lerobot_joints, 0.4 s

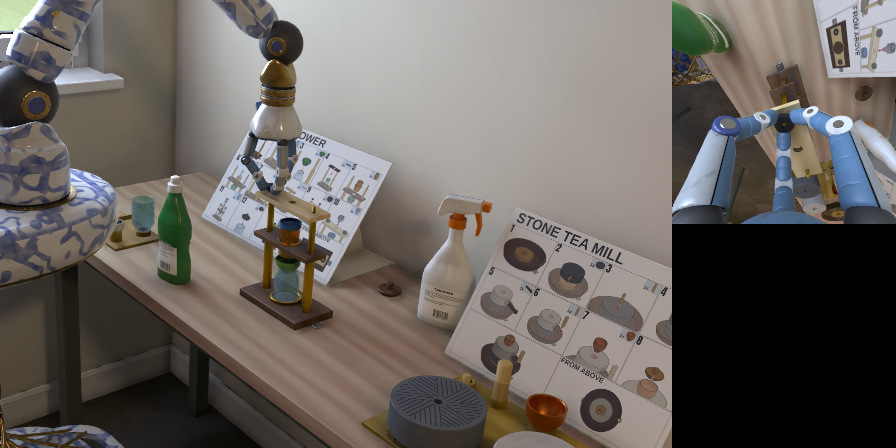R joints 2 25 -39 111 20 51 0, 408 -233 917, -1 -1 -100, 64 -77 0, 18, tips 0 -16 146, 15 8 146, -15 8 145. Torso joints 495. Base. Camera -519 -1365 1441, 64 67 -37, 74 -67 8
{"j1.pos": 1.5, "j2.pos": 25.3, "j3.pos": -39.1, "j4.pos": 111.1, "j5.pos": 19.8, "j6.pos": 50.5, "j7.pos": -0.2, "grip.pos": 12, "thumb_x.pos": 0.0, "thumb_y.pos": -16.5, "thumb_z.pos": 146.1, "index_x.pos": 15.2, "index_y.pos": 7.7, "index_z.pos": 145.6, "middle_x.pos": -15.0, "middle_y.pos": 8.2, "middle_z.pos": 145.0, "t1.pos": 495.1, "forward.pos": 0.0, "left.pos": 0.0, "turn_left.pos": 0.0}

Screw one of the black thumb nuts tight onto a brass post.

{"j1.pos": -6.0, "j2.pos": 28.3, "j3.pos": -49.1, "j4.pos": 111.0, "j5.pos": 25.9, "j6.pos": 52.5, "j7.pos": 40.4, "grip.pos": 2, "thumb_x.pos": 0.0, "thumb_y.pos": -8.6, "thumb_z.pos": 142.7, "index_x.pos": 5.2, "index_y.pos": 3.0, "index_z.pos": 140.4, "middle_x.pos": -7.4, "middle_y.pos": 4.2, "middle_z.pos": 141.1, "t1.pos": 495.3, "forward.pos": -0.1, "left.pos": -0.3, "turn_left.pos": 0.0}
